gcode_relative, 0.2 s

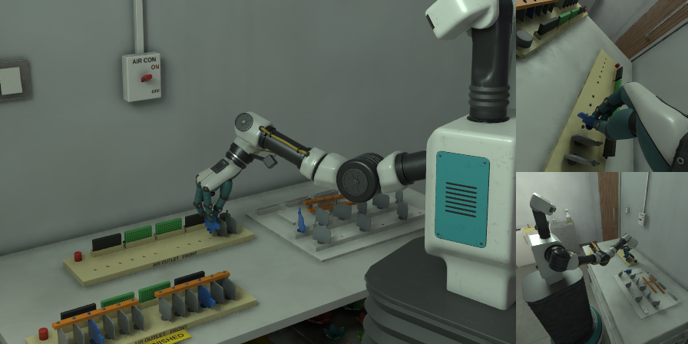R 687 -27 80, 12 4 -99, 31 95 8, 0, tips 15 40 125, 25 52 126, 6 54 125, -10 43 56, -22 42 51. Base. Camera -466 1189 822, 60 -72 -35, -76 -65 2

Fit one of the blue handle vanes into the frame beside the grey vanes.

G91 G1 X0.1 Y0.0 Z-12.8 A0.0 B0.1 C-0.3 S0.0
M100 (thumb) 1.2 -0.1 0.2
M100 (index) -0.1 -0.9 0.0
